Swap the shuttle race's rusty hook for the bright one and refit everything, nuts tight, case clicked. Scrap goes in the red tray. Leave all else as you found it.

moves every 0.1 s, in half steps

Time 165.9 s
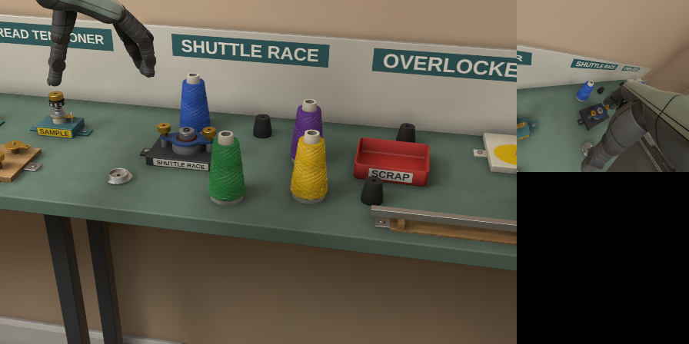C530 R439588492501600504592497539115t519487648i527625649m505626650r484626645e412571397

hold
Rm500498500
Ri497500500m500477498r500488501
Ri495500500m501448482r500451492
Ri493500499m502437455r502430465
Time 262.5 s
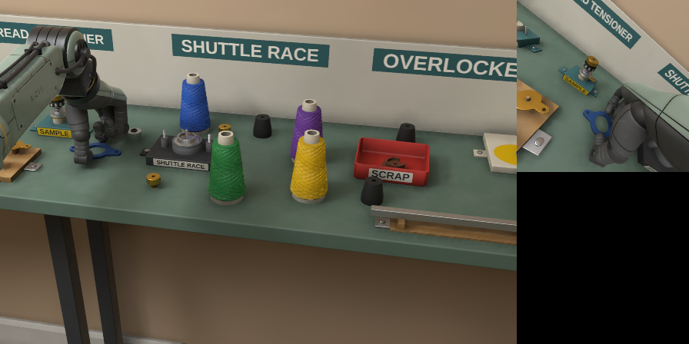C530 R430631504500600501520500598029t521523630i522589631m508552588r487548579e414572389

Rt501503499m500500498r500501498
hold
hold
R500492498
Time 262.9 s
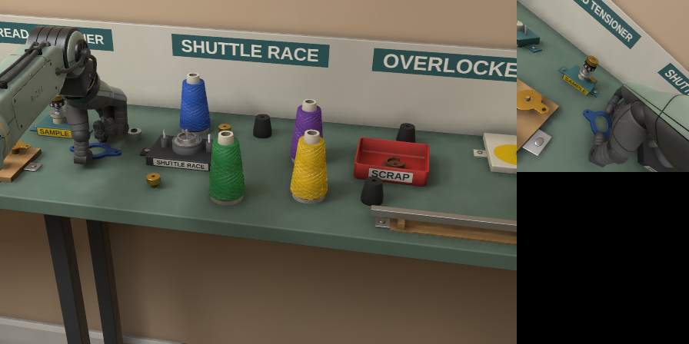C530 R430631504500600500520500598029t522523630i522589630m508552586r487549576e414572389

R500476498
R506452500t500504498m500500499r500500499
R516432499t500505498i500496499
R538428497i501495499m500500498r500500498
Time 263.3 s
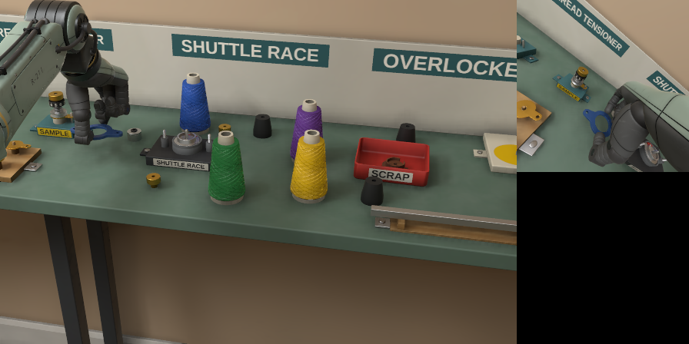C530 R433620504500600501520499598028t522524629i522590631m508552585r487549575e414572389

R560436496t500506498i501493498
R584456492
R600474491t500507498i501491498m500500498r500500499
R603492489
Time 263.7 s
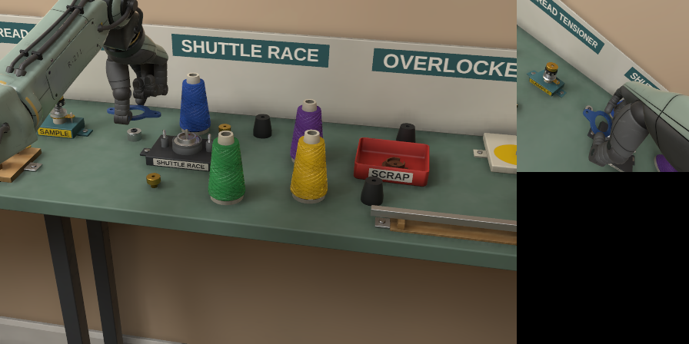C530 R452611502499600501520500598028t522524629i522589631m508552582r487549574e418571392

R602502491t501509497i502490497r500501498
R588512492500498498500
R570516493t501510497i502489496m500501498
R542518495
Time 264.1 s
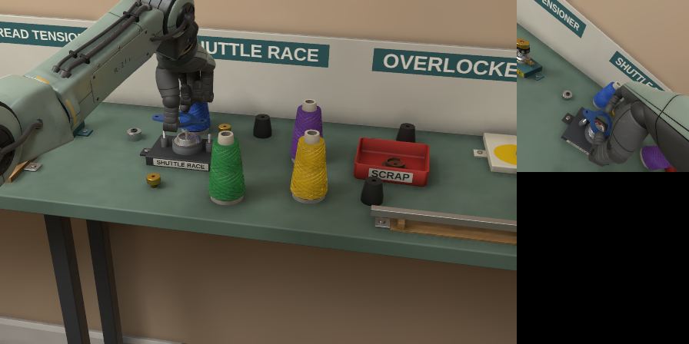C530 R470614500499600500519500598028t522524629i522589631m508553581r487550572e424570396

R520516499t500511497i501488496r500500499
R506512498
Rt500512496i502487495m500500498r500500498
hold
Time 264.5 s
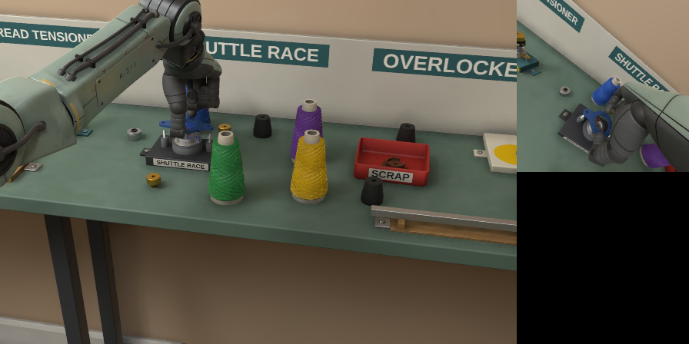C530 R471616500500600500519500598029t522524629i522589631m508553579r487550571e425570397

R500498500t501514496i503485495r500501498
hold
hold
R500502500t501515495i502484493m500501498r500500499
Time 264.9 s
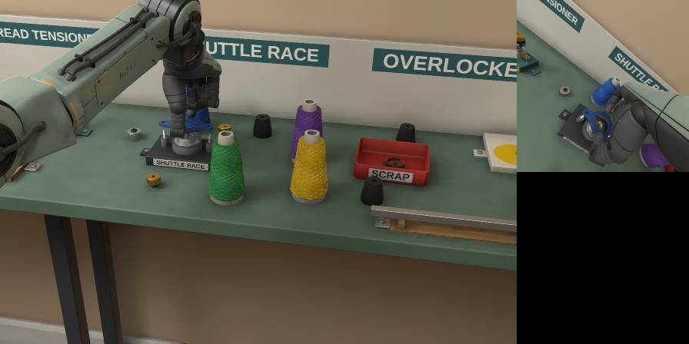C530 R471616500500600501519499598029t522524630i523589631m508553578r487551569e425570396

R500506500
R500512500
R500516500
R500518500
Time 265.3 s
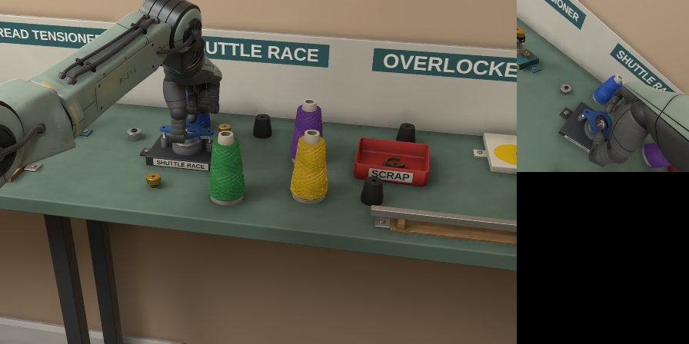C530 R471619500500600500519500598029t522524629i522589631m508554576r487551568e425570396

R500518500
R500516500
R500514500
R500508500
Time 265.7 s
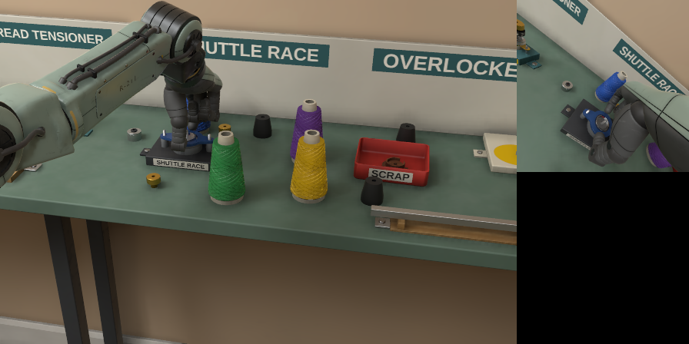C530 R472623500500600501519499598029t522524630i522589631m508554576r487551568e425570396

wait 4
Rt500512497i502488496
Rt500504499i501496499
Rt500500501i500501500
Rt500499502
Rt499498503i499501501
R500502500t498499503i499502503
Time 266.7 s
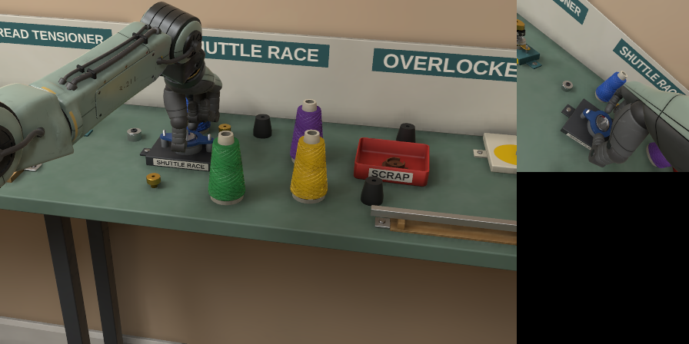C530 R471623500500600501519499598032t521522632i522591631m508554576r487551568e424570396

R500500500t497499502
R500492500t498500502
R500480500t500499502i500500501
R500460500t502500500i500500502m500499502r500499502
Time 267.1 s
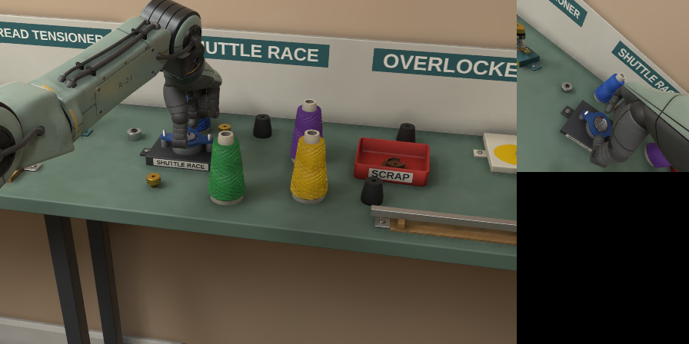C530 R471620499500600501519499598033t520521635i521592634m508554576r487551568e424570396

R500444500t502500498i500500501m500499506r500498506
R500440500t501500498m500498509r500497508
R500446500t500499499m500499509r500499507
R500462500m500500506r500500505
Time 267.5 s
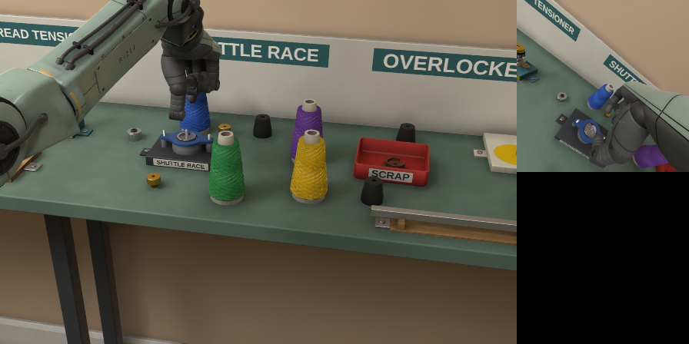C530 R471607499500600501519499598032t521521633i521592635m508552586r487548577e425570397

R500476500m500500504r500500503
R500488502r500500502
hold
hold
hold
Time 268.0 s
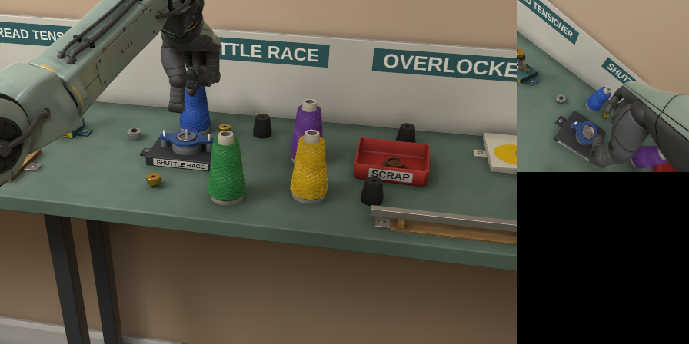C530 R471605500500600500519500598032t521521633i521592635m508552589r487549579e426569398

hold
Rt500497504i499504505
Rt501488512i498514512
Rt503477515i499525514
Rt500474510i500522508
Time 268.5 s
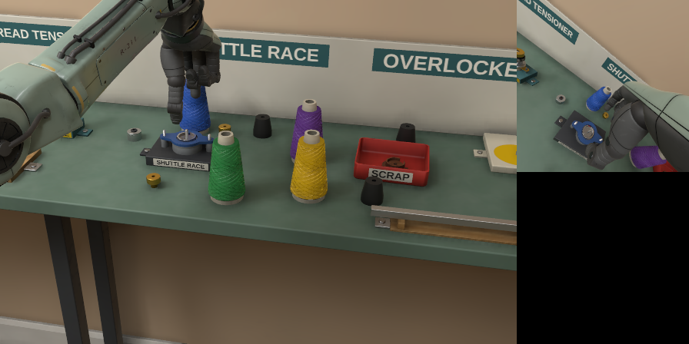C530 R471605500500600500519500598062t523502647i519615650m508552589r487549579e426569398

Rt500480503
Rt497491499i500507498
Rt497496499i500504499
Ri500503499
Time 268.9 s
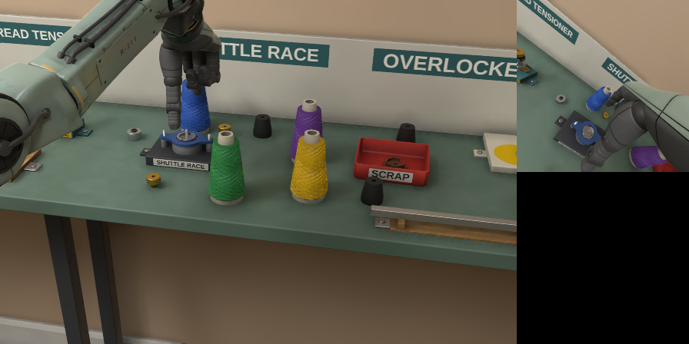C530 R471605500500600501519499598082t520488648i519625648m508552589r487549579e426569398

Rt499502501i500494502
R500498500t500506501i500489502
R502496500t500509501i500490500
R502494502t500511501i500493499
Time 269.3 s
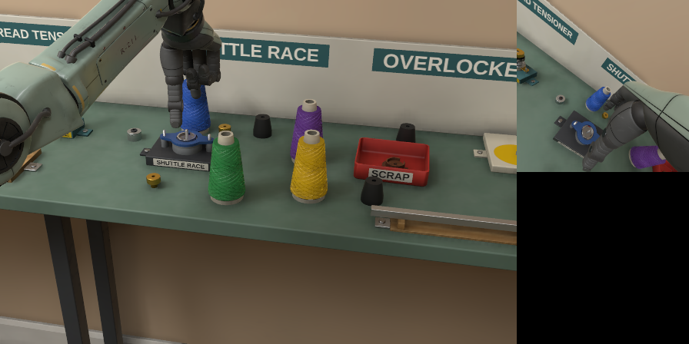C530 R472605500500600501519499598071t519492648i519613652m508552589r487549579e426569398

R504490504
R507490508t500506499i500496499
R511492511t500504498i500493500
R513494517t500507499i500490500
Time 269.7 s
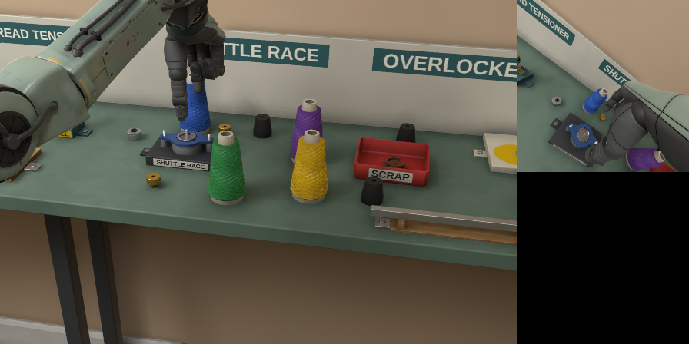C530 R473603501500600501519499598057t519503649i520606650m508552589r487549579e427569401

R516494521t500509500i500489500
R520494523t500510500i500489500
R522496524500502500500t500511500i500490500
R524496528t500510500i500490500
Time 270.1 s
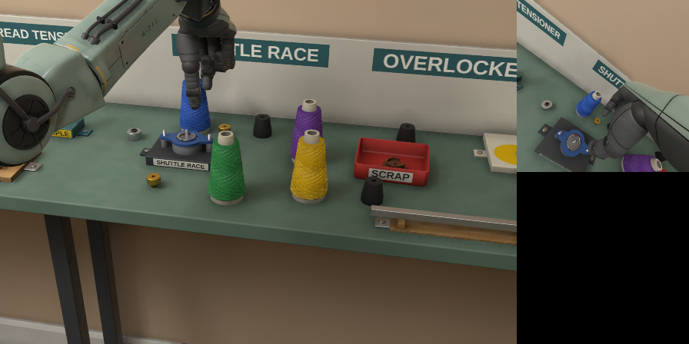C530 R478602507500600500520500598035t519517649i520590650m508552589r487549579e431566406

R526498530t500510500
R528500532500500500500t500510500i500495500
R528504530t500510500i500495500
R524508526t501507499i502489498m500500499r500500499
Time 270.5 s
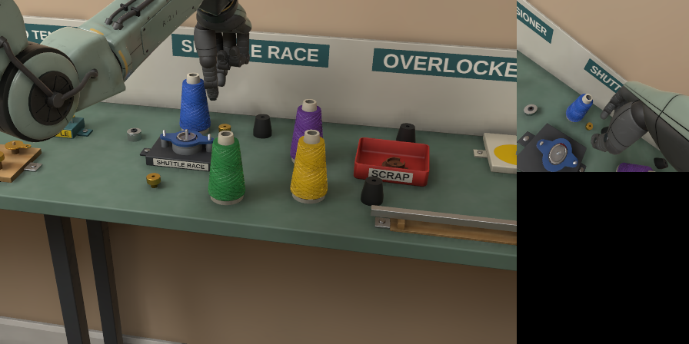C530 R484602514499600500520500598019t519529649i520583650m508552589r487549579e436563413

R520512525t500499500i500499500m499500500r500500501
R518514521t500500501i500501500r500500501
R515520517t501509498i501493498r500500499
R513522515t500501500i499501500r500499500
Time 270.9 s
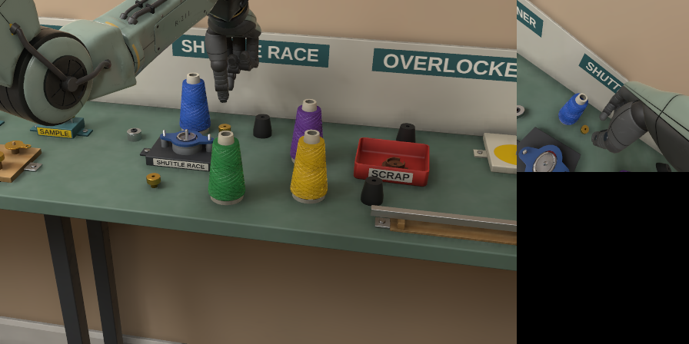C530 R488606519499600500520500598011t520534648i521576648m508552589r487549579e439560417

R511526513t500499500i499503501r500499500
R509526509r500500501
R504524506
R502522502
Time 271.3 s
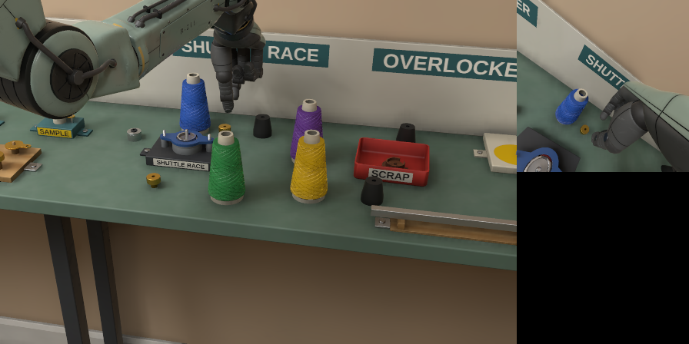C530 R490612520500600500520500598017t520530649i520581650m507552589r487548580e441559419

R500520502
R502516502
R500512500
R500508500
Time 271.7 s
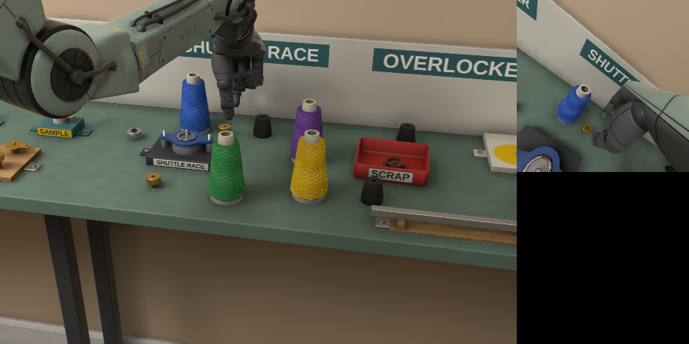C530 R490615521500600500520500598017t520530649i520581650m507552589r487548580e441559419

R500506500
hold
hold
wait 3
R492504501
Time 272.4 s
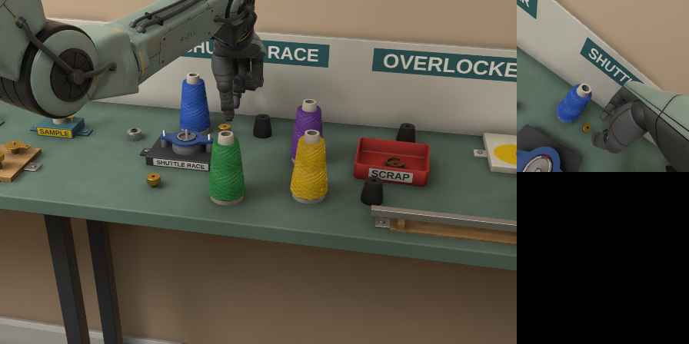C530 R490616521500600500520500598017t520530649i520581650m507552589r487548580e441559419

R486512501
R484522501
R484528503
R490528503
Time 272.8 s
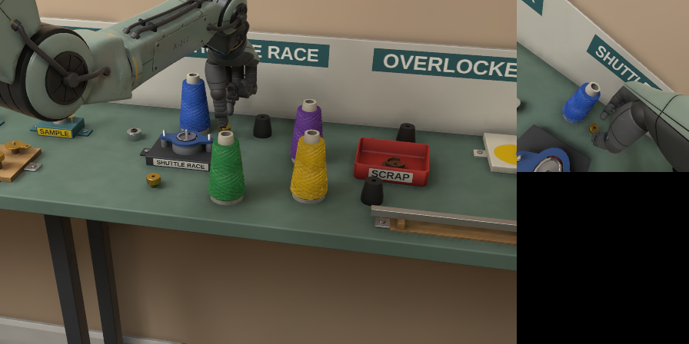C530 R487619521500600500520500598017t520530649i520581650m507552589r487548580e439560418

R498526500
R500524500
R500520500
R500512500
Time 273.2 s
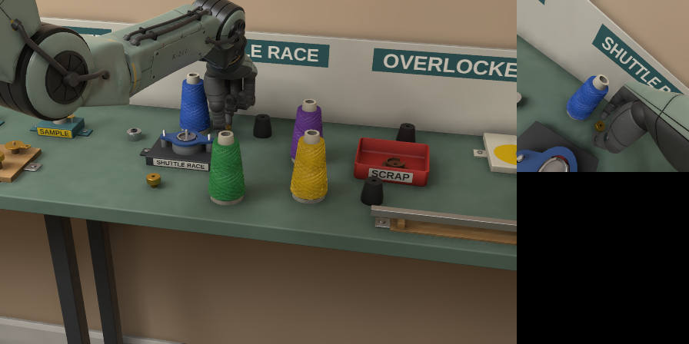C530 R486626521500600500520500598017t520530649i520581650m507552589r487548580e439559418

R500504500
hold
Rt500502500i500498500
Rt500506500i501495500
hold
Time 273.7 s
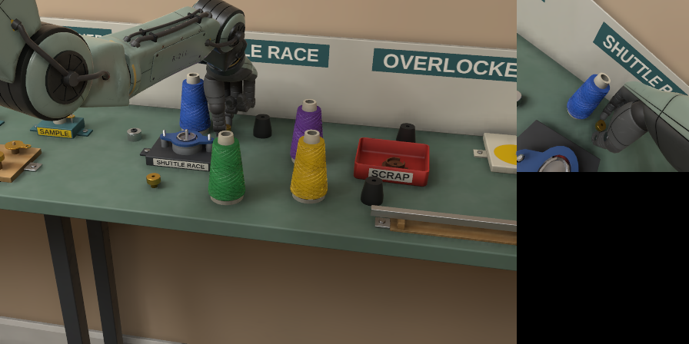C530 R486626521500600500520500598014t520533649i521579650m507552589r487548580e439559418

Rt499505500i500495500
Rt500504500i500495500
Rt500504500i500495500
Rt500502499i500497499
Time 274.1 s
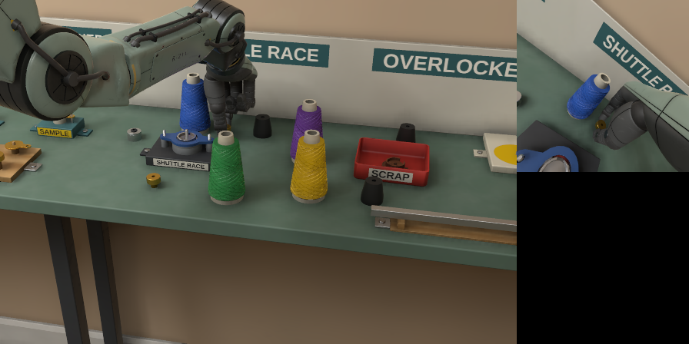C530 R486626521500600500520500598007t519537649i521575651m507552589r487548580e439559418

Rt501507498i501493498m500500498r500500498
Rt501511496i502489496m501500496r500500496
Rt501513496i502488496
Ri502488496m500500496r500500496
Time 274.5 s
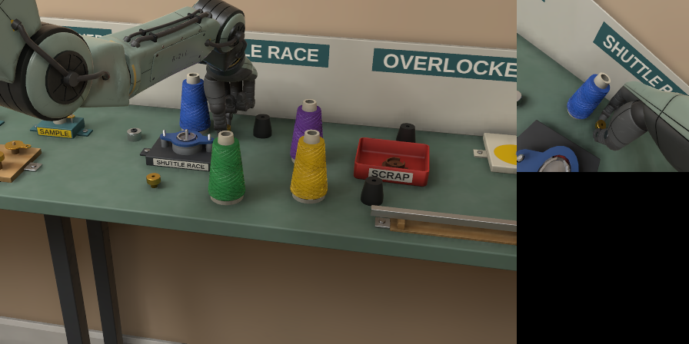C530 R486626521500600500520500598006t520538648i521573650m508552586r487548577e439559418

Rm500500496r500500497
Rm500500496r500500497
Rm500500496r500501497
hold
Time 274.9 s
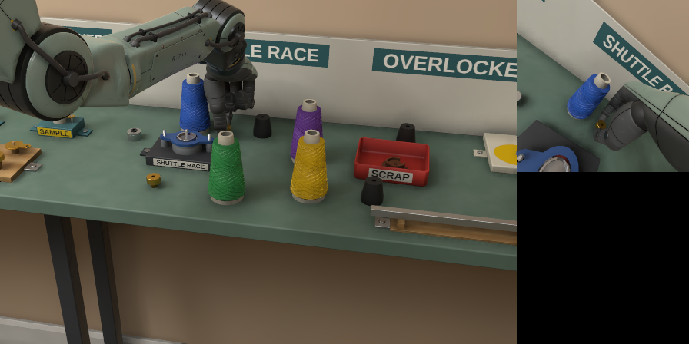C530 R486626521500600500520500598006t520538648i521573650m508552581r487549573e439559418

R500498500m500500496r500501497
R500488500
R500476500m500501497r500501497
R500462498
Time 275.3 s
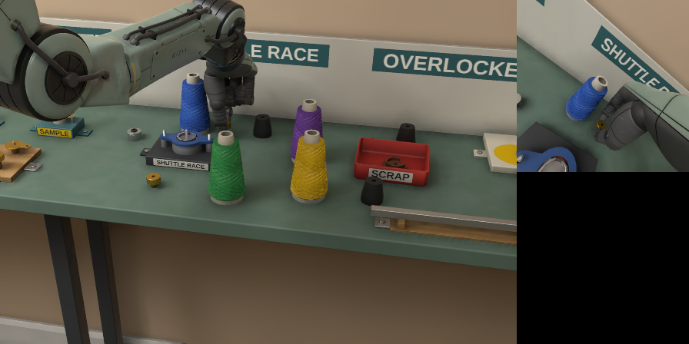C530 R486624521500600500520500598006t520538648i521573650m508553577r487550569e439560418

R498450494
R495444482498500500500m500501499r500501499
R491448465
R488464441
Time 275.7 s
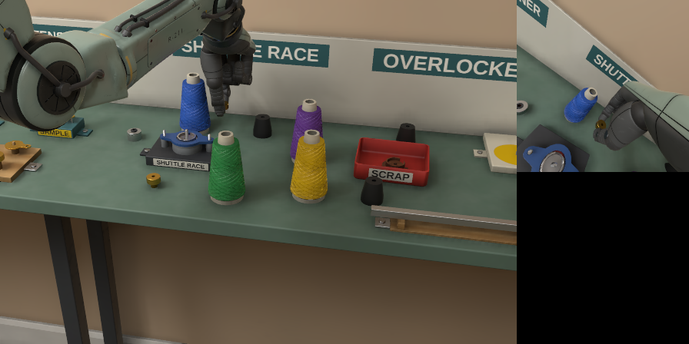C530 R485612517500600500520500598006t520538648i521573650m508554575r487551568e437562415

R482480423
R482496423
R485506435
R489512457
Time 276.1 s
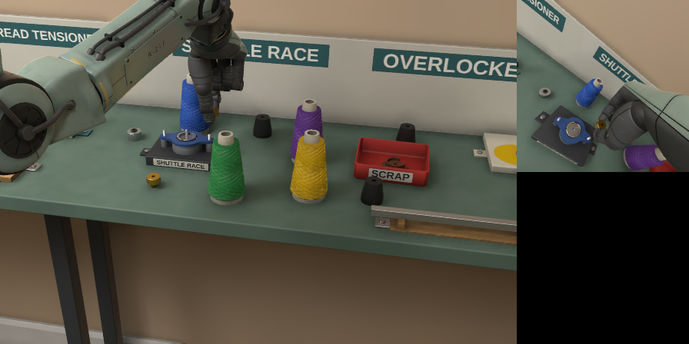C530 R482610503500600500520500598006t520538648i521573650m508554575r487551567e431568402

R494514476
R497510490
R500504498
hold
